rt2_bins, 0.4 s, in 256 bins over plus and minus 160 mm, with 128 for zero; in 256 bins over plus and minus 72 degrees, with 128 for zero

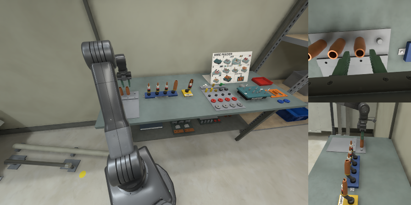R 662 -193 96, 0 0 -100, -36 -93 0, 41. Base. Camera -97 -41 620, 62 -35 -70, -49 -87 0

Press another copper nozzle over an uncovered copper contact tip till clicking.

0 129 128 97 128 128 128 160 128 128 128
